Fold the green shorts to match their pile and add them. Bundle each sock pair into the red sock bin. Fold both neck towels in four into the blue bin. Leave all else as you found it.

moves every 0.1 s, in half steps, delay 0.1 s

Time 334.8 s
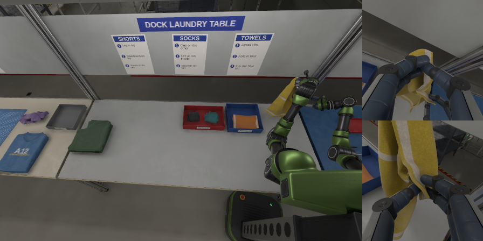C556 R723744454447535578575477562000t500492646i512505647m488505647e740751344 L697699461511555583594466510000t500505646i512501644m488493646e650744370

R484496494498508532500 L525454494
L513474495502500500500
hold
hold
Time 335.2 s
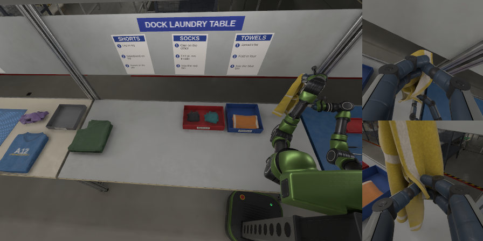C556 R721743454445527579581491558000t500492646i512505647m488505647e739754342 L702693460511554583594466509000t500505646i512501644m488492646e653740371

hold
hold
hold
hold
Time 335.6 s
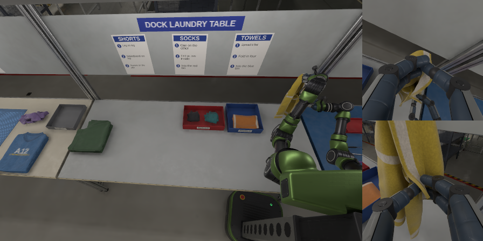C556 R720743454445526580581491558000t500492646i512505647m488505647e739754342 L702693460511554583594466509000t500505646i512501644m488492646e653740371

L495498497
hold
hold
hold
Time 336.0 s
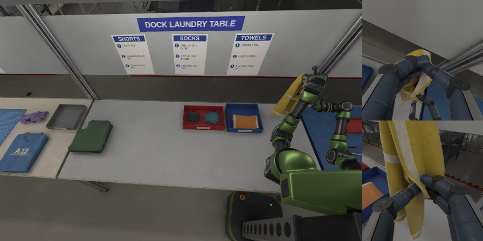C556 R720743454445526579581491558000t500492646i512505647m488505647e739754342 L702693460511554583594466509000t500505645i512501644m488492646e653740371

hold
hold
Rt500520488i500486492m500483491
Rt500499497i500506499m500504498
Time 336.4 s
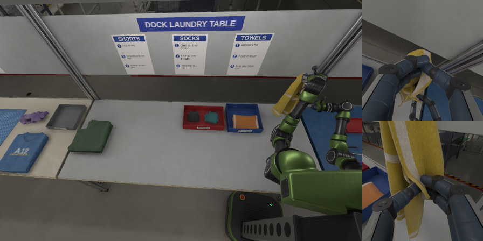C556 R720743454445526579581491558000t500492646i512505647m488506647e739754342 L701693460511554583594466509000t500505645i512501644m488492646e653740371

Rt500477500i500523500m500522499
Rt500473501i500530501m500529500
Rt500472501i500528501m500528501
Rt500485500i500516500m500516500
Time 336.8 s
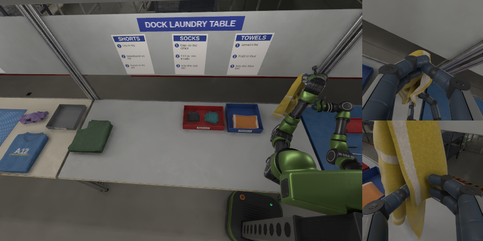C556 R721743454445526579581491558039t500471646i512527647m488527647e739754342 L701693460511554583594466509000t500505645i512501644m488492646e653740371

Rt500494500
Rt500499500i500502500
hold
hold
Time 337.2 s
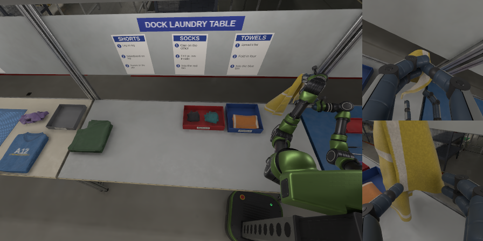C556 R721743454445526579581491558060t500461646i512538647m488538647e739754342 L701693460511554583594466509000t500505645i512501644m488492646e653740371

hold
hold
hold
hold
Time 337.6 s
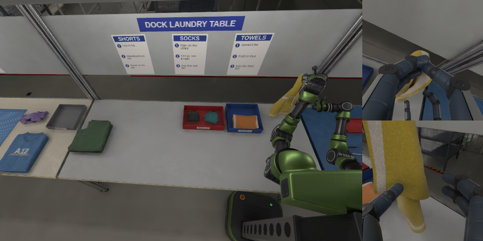C556 R720743454445526579581491558060t500461646i512538647m488538647e739754342 L701693460511554583594466509000t500505645i512501644m488492646e653740371

hold
hold
hold
hold
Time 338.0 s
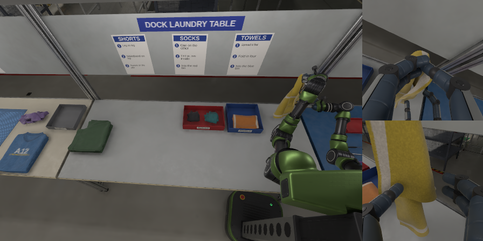C556 R721743454445526579581491558060t500461646i512538647m488538647e739754342 L701693460511554583594466509000t500505645i512501644m488492646e653740371

hold
hold
hold
hold
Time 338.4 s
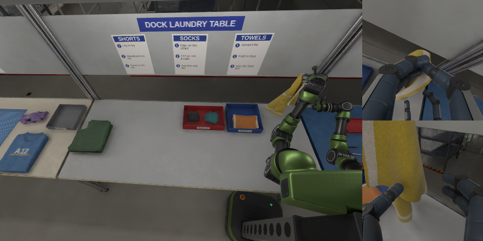C556 R720743454445526579581491558060t500461646i512538647m488538647e739754342 L701693460511554583594466509000t500505645i512501644m488492646e653740371

hold
hold
hold
hold
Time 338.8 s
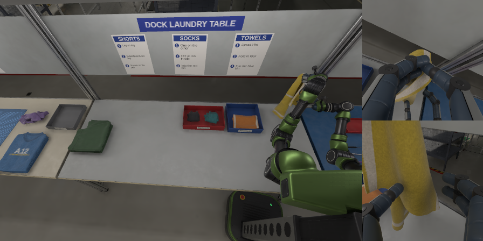C556 R721743454445526579581491558060t500461646i512538647m488538647e739754342 L701693460511554583594466509000t500505645i512501644m488492646e653740371

hold
hold
hold
hold
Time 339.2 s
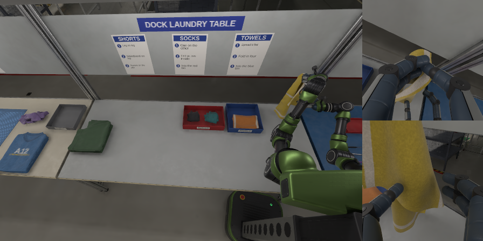C556 R721743454445526579581491558060t500461646i512538647m488538647e739754342 L701693460511554583594466509000t500505645i512501644m488492646e653740371

hold
hold
hold
hold
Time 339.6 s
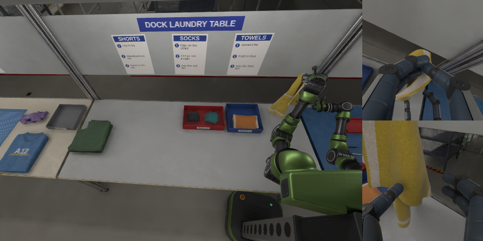C556 R720743454445526579581491558060t500461646i512538647m488538647e739754342 L701693460511554583594466509000t500505645i512501644m488492646e653740371

hold
hold
hold
hold
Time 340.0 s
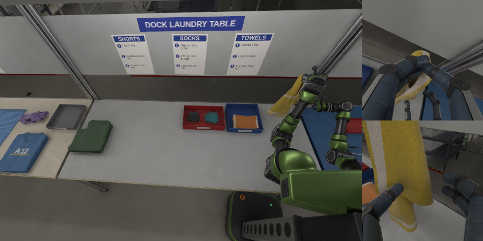C556 R720743454445526579581491558060t500461646i512538647m488538647e739754342 L701693460511554583594466509000t500505645i512501644m488492646e653740371

hold
hold
hold
hold
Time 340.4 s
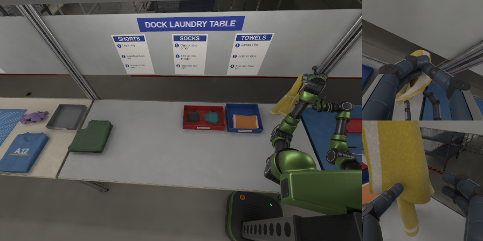C556 R720743454445526579581491558060t500461646i512538647m488538647e739754342 L701693460511554583594466509000t500505645i512501644m488492646e653740371

hold
hold
hold
hold
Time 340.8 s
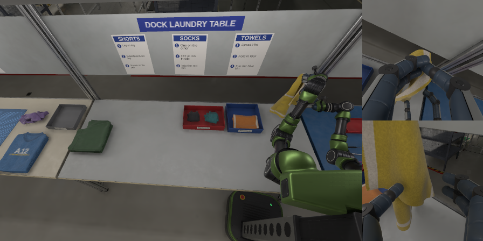C556 R720743454445526579581491558060t500461646i512538647m488538647e739754342 L701693460511554583594466509000t500505645i512501644m488492646e653740371

hold
hold
hold
hold
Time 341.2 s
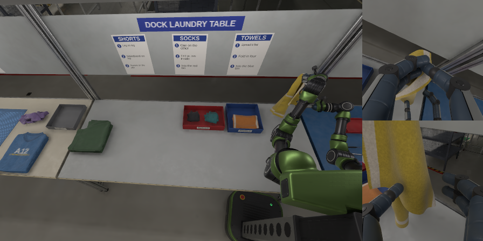C556 R720743454445526579581491558060t500461646i512538647m488538647e739754342 L701693460511554583594466509000t500505645i512501644m488492646e653740371

hold
hold
hold
hold
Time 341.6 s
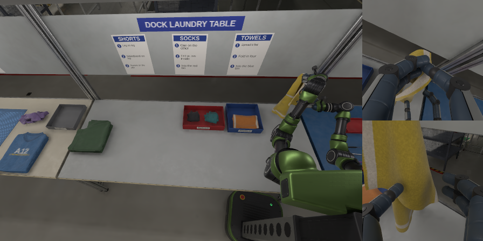C556 R720743454445526579581491558060t500461646i512538647m488538647e739754342 L701693460511554583594466509000t500505645i512501644m488492646e653740371

hold
hold
hold
hold
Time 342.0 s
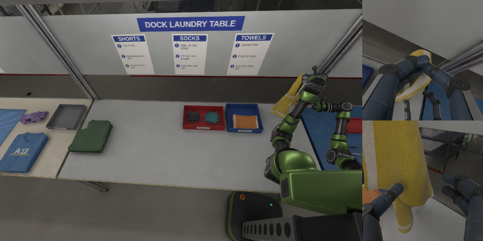C556 R720743454445526579581491558060t500461646i512538647m488538647e739754342 L701693460511554583594466509000t500505645i512501644m488492646e653740371

hold
hold
hold
hold
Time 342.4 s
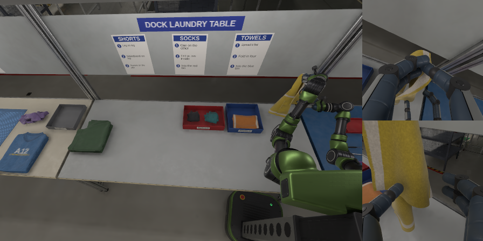C556 R720743454445526579581491558060t500461646i512538647m488538647e739754342 L701693460511554583594466509000t500505645i512501644m488492646e653740371

hold
hold
hold
hold
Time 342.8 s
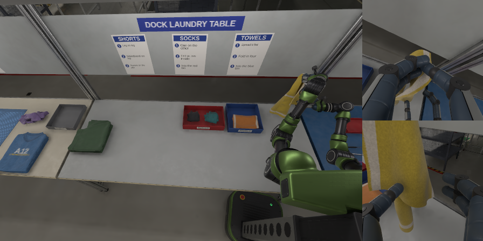C556 R720743454445526579581491558060t500461646i512538647m488538647e739754342 L701693460511554583594466509000t500505645i512501644m488492646e653740371

hold
hold
hold
hold
